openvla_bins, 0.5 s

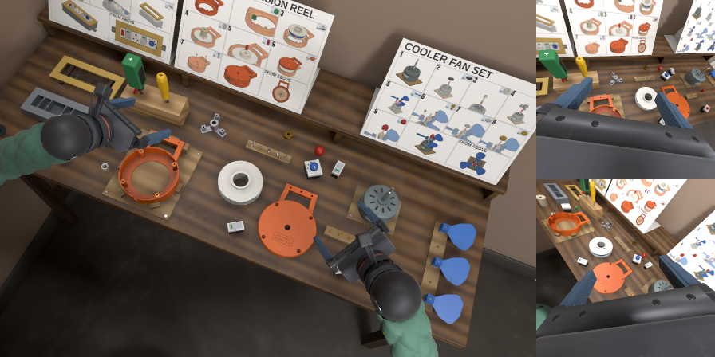R 157 100 943, -34 -52 78, 77 -63 -8, 110. L -275 -138 996, 51 -29 81, 73 64 -24, 110. Base. Camera 1201, 9 -42 -90

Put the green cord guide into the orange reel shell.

128 128 129 128 128 128 255 142 115 136 128 128 128 255 107 134 128
